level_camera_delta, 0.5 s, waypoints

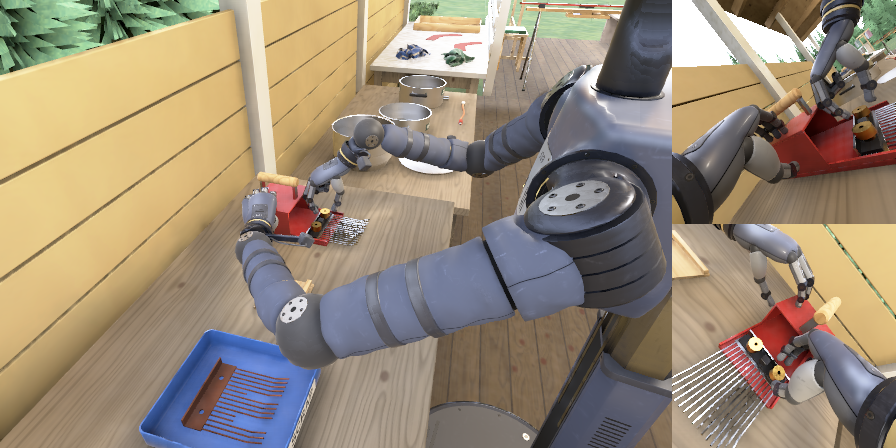R -30 580 906, -1 100 0, -100 -1 -4, 32, tips 14 23 124, 24 71 125, 7 70 125, -10 40 62, -21 40 57. L -159 561 843, -5 69 72, 4 72 -69, 48, tips 15 -15 124, 20 -78 125, 4 -78 125, -13 -79 122, -28 -81 110. Base. Camera 628, 0 57 82, 100 0 0

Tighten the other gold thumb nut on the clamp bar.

R498501503499468501501t500500500i500499500m500500500r500500504l500500502 L499517501496500499485t500500500i501501500m500517497r500500500l500500500 B500500500
